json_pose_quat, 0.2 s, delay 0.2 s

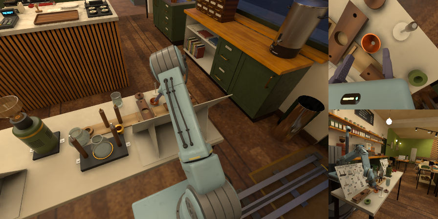R 692 -93 65, 28 40 -88, 82 -58 0, 71. Base. Camera 13 155 695, 62 -26 -74, -38 -92 0
{"arm": {"position": [0.692, -0.093, 0.065], "rotation": [0.116, -0.860, -0.444, -0.221], "gripper": 0.071}, "base": [0.000, 0.000, 0.000]}

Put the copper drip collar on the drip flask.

{"arm": {"position": [0.695, -0.081, 0.033]}}
